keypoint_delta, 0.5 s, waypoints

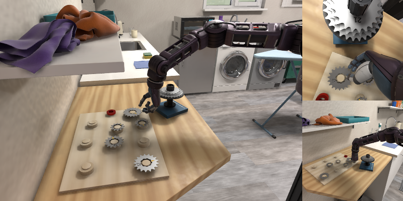R -37 401 759, -74 66 13, 65 75 -12, 13, tips 13 27 104, 20 52 106, 5 53 105, -8 34 56, -18 33 50. Base. Camera 1335, 0 44 90, 100 0 0

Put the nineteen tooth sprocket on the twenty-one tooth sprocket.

R500523500503503499497496500t500500500i499500499m500500500r500500500l501500500 B500500500
